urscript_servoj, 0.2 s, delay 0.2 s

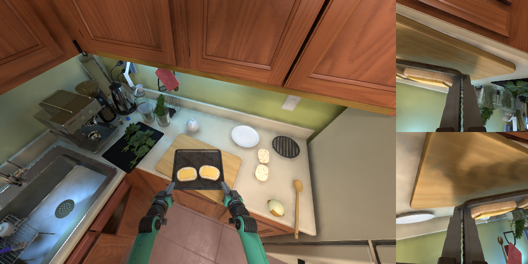R joints -4 18 52 22 -16 -5, 525 -135 1018, 80 16 -58, 1 96 28, 2. L joints -4 17 53 21 -18 -4, 523 135 1018, 79 -17 -59, 0 96 -27, 2. Torso joints 635. Base. Head 0 52. Camera 275 0 1785, 61 0 -79, 0 -100 0
servoj([-0.0733, 0.3058, 0.9107, 0.3813, -0.2873, -0.0919]) # right
rq_move(248) # right
servoj([-0.0737, 0.2983, 0.9310, 0.3583, -0.3105, -0.0779]) # left
rq_move(248) # left
set_torso([0.635])
set_base([0.000, 0.000, 0.0000])
set_head([-0.0005, 0.9088])

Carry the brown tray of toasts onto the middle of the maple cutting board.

servoj([-0.0734, 0.3095, 0.9094, 0.3787, -0.2892, -0.0891]) # right
rq_move(255) # right
servoj([-0.0773, 0.2996, 0.9269, 0.3416, -0.2990, -0.0625]) # left
rq_move(254) # left
set_base([0.059, 0.016, -0.0411])
